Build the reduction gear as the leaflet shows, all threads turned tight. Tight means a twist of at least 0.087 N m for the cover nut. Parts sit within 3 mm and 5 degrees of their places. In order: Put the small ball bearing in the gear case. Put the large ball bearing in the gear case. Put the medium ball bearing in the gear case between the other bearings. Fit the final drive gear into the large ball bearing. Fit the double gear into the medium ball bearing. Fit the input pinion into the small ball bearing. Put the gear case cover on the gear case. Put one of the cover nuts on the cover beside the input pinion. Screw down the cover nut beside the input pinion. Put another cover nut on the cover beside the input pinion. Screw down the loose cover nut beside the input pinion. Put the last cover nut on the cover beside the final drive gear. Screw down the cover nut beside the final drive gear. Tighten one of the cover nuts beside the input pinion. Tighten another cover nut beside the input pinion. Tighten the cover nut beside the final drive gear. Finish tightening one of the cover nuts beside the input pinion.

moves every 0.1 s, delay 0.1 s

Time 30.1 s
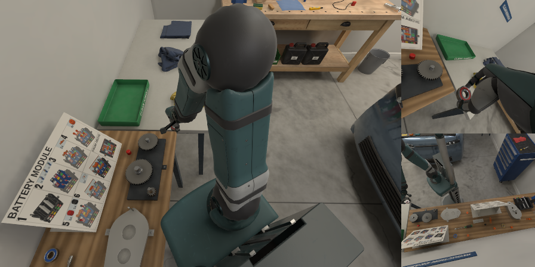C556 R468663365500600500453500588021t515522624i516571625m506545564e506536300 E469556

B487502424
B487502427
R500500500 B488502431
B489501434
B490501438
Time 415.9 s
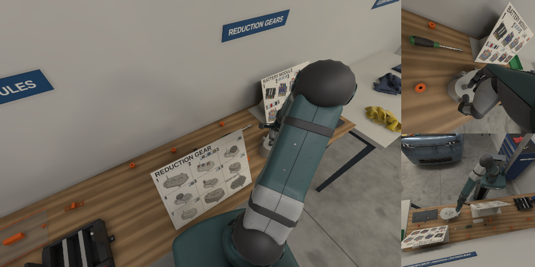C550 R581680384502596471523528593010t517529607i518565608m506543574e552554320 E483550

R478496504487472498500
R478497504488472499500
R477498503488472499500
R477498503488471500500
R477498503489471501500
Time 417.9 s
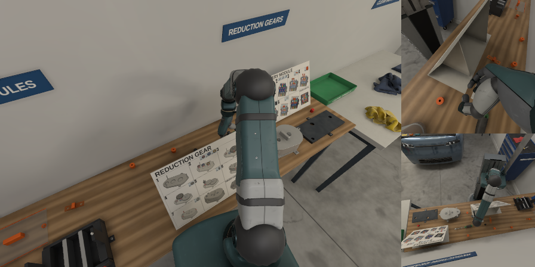C550 R536681388557582491426546451010t517529607i518565608m506543574e527571341 E483550

R477510498492472510500
R478510498491472510500
R477510497491473511500
R477510497491473511500
R476511497491473512500
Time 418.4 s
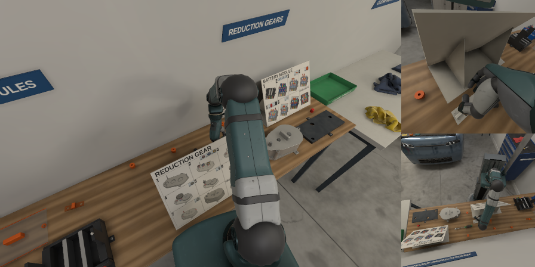C550 R523686387542591503454524414010t517529607i518565608m506543574e519577344 E483550

R476513497491473513500
R477515497491474513500
R478519498491476513500
R480523498492479512500
R486525499494485509500
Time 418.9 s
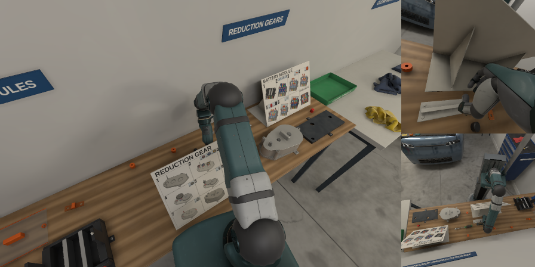C550 R509694386519598502497503400010t517529607i518565608m506543574e511585347 E483550

R493522499497492505500
R498514500499497502500
R500506500
hold
hold
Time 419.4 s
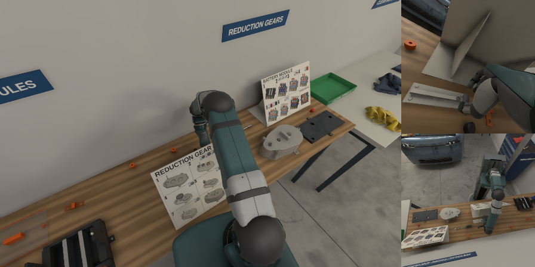C550 R505703385510599498512497401010t517529607i518565608m506543574e508593349 E483550

hold
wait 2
R500507499
R499515499
R499520498
R499520499
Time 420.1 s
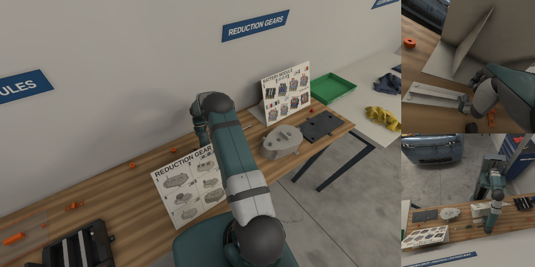C550 R505706385510599498512497401010t517529607i518565608m506543574e508595350 E483550

R499517499
R500512499
R500508500
R500505500
hold
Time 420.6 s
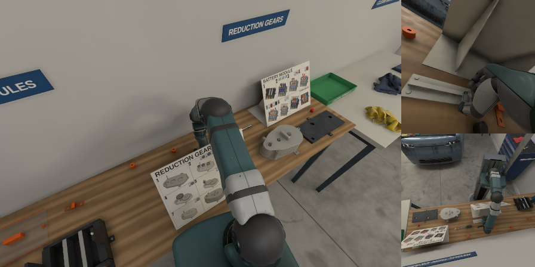C550 R504714385510599499512497401010t517529607i518565608m506543574e508601351 E483550

hold
hold
Rt500505500i500495500
hold
Ri501495500
Ri501495500
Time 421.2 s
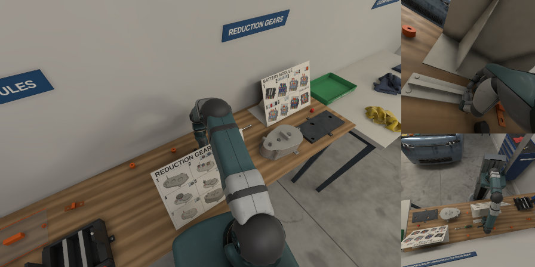C550 R504714385510599499512497401004t517533607i518561608m506543574e508601351 E483550

Ri501495500
Rt500497500i500495500
Ri500495500
Ri500495500
Rt501503499i501498499m500500499
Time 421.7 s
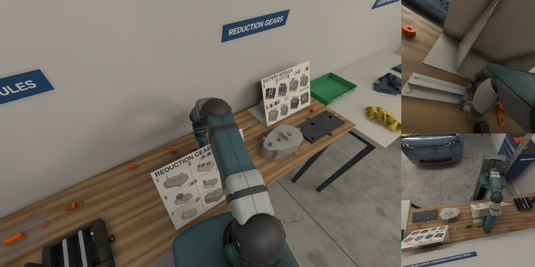C550 R504714385510599499512497401002t517532607i519554608m507543574e508601352 E483550

Rt501506498i501498498m500500497
hold
Ri500497498m500500497
Rt500505498i500495497m500500497
Rm500500497
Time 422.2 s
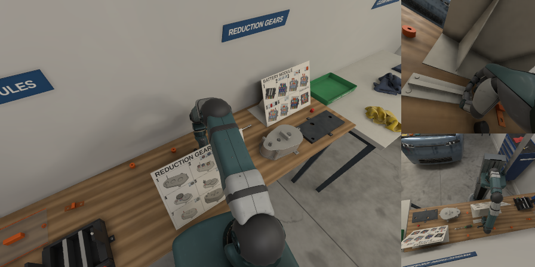C550 R504714385510599499512497401000t518534606i519554608m507544571e508601351 E483550

Ri501494497m500500497
R500498500
R500494500i501495497m500500497
R502487501501501500500
R504478501502503499500t500506497i501494497m500500497
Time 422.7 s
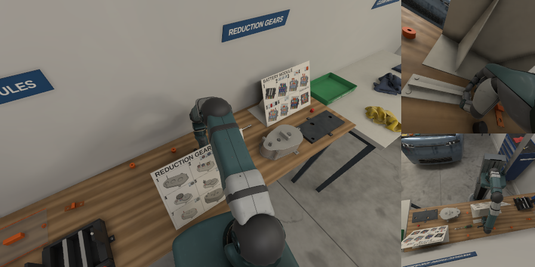C550 R504713385510599499512498401000t517534607i519554608m507544567e508600351 E483550

R508473502503506497500
R513472504505511495500t500504498i501496498m500501498
R517476505507514494500t500503499i500497498m500501500
R519482506507516493500m500500501
R519489506507516493500i501497498m500500503
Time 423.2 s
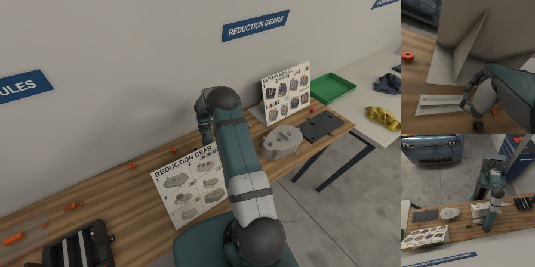C550 R511700387518598505495506400000t517534607i519554608m507544564e512588348 E483550

R519493506507516493500
R519495506507516494500
R519496506507516494500
R519496506507517494500
R518496506507517494500m500500501
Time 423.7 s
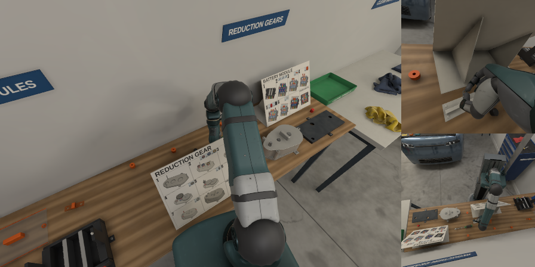C550 R522696390532594510467521408000t517534607i519554608m507544567e518583347 E483550

R518496506507517494500
R518496506506517494500
R519496506506517495500
R519496507506517495500
R519495507506517495500
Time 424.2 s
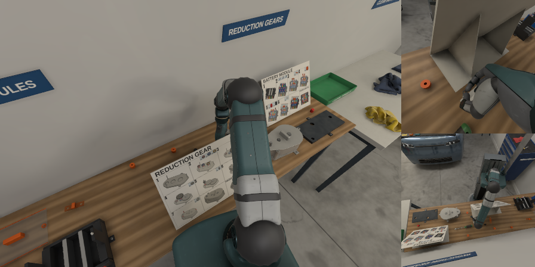C550 R532694393544589509444535425000t517534607i519554608m507544568e525580346 E483550

R519495507506517495500
R519496507507518495500
R519496507506517496500
R520496507506517496500
R520495507506518496500
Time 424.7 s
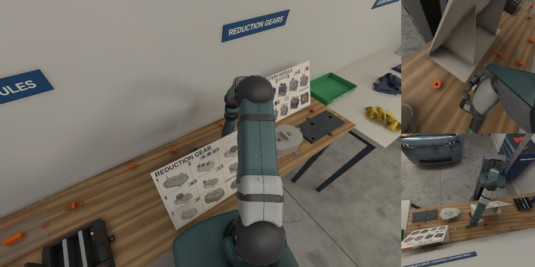C550 R543692397553585503427547450000t517534607i519554608m507544568e531578345 E483550

R520495507506518496500
R519495507506517496500
R519496507506517497500
R520496508506518497500
R520496508506518497500
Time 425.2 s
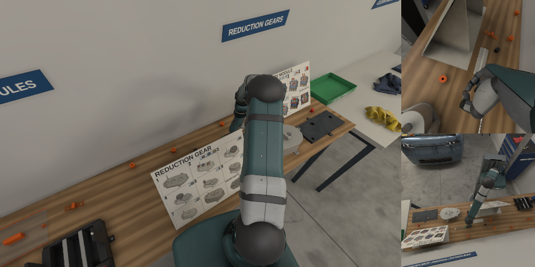C550 R554689400558581493419556481000t517534607i519554608m507544568e537576344 E483550

R520496507506518497500
R520496506505518498500
R521495507505518498500
R520496507506518498500
R520496507506518498500
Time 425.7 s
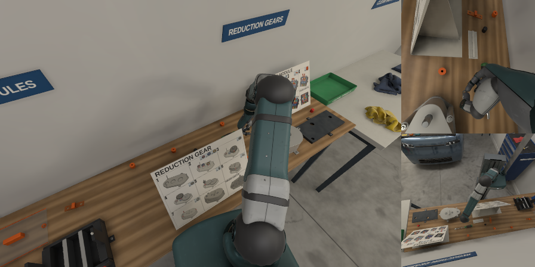C550 R564687403558580482421560514000t517534607i519554608m507544568e543576343 E483550

R520496507506517498500
R521495507506518498500
R522495508506518498500
R522495507506518499500
R521496507507518499500
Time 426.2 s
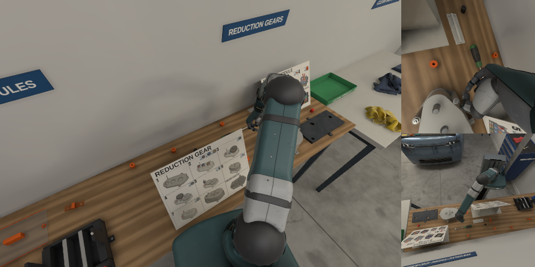C550 R575685407552581472433559544000t517534607i519554608m507544568e548576341 E483550

R521497506507518499500
R522496507507517499500
R522496507506517500500
R522497506506518500500t501504498i500498499
R522498505507518500500
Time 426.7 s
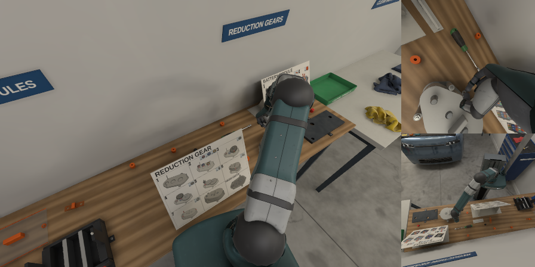C550 R586683410543584466452553570000t517534607i519554608m507544568e553576340 E483550

R523497506507517500500
R522496506507517500500
R522497506507518501500
R523498506508518501500
R524498505508517501500
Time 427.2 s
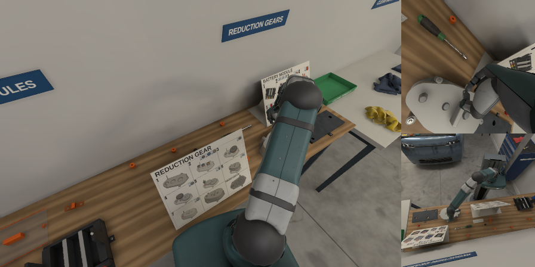C550 R597682413531588464478543587000t518534607i519554609m507544568e559577338 E483550

R523498505508517501500
R523498505508517501500
R523499505508517501500
R523499504508517502500
R523500504508517502500
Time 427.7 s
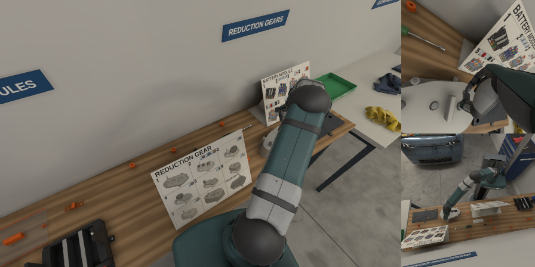C550 R609681416518594470506530595000t518534607i519554609m507544568e564579337 E483550

R523500504509517502500
R523500503509516502500
R523500503509516502500
R524500502509516503500
R523501502509516503500
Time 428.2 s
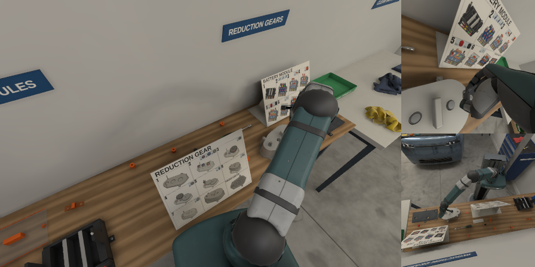C550 R620681418506598481534516593000t518534607i519554609m507544568e569582335 E483550

R524501503510516503500
R523503502510516503500
R523505502510516503500
R524508502510516503500
R523512502511515503500
